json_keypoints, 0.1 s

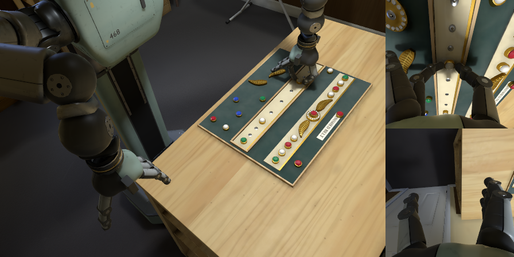R 510 -326 263, 0 0 -100, 0 100 0, 126, tips 0 -75 145, 23 74 147, 0 74 147, -23 74 147. L 492 393 36, 0 0 -100, 100 1 0, 21, tips 0 19 145, 23 -99 132, 0 -19 147, -23 -99 132. Base. Camera 849 -377 822, -51 36 -78, 71 69 -15
{"right": {"points": [510.7, -326.5, 383.0, 510.4, -399.5, 263.0, 510.4, -253.4, 263.0], "thumb": [0.0, -75.3, 145.1], "index": [23.0, 73.6, 146.7], "middle": [0.0, 73.6, 146.7], "ring": [-23.0, 73.6, 146.7]}, "left": {"points": [491.6, 393.5, 155.9, 512.1, 393.3, 35.9, 471.4, 393.0, 35.9], "thumb": [0.0, 19.5, 145.1], "index": [23.0, -99.5, 132.1], "middle": [0.0, -18.9, 147.0], "ring": [-23.0, -99.3, 132.2]}, "base": [0.0, 0.0, 0.000]}

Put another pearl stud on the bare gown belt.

{"right": {"points": [510.7, -326.5, 383.1, 510.4, -399.4, 263.0, 510.4, -253.3, 263.2]}, "left": {"points": [491.8, 393.3, 163.9, 501.9, 393.0, 43.9, 481.9, 392.9, 43.9], "thumb": [0.0, -3.5, 135.1], "index": [23.0, -99.5, 131.1], "middle": [0.0, 15.1, 130.0], "ring": [-23.0, -99.3, 131.2]}}
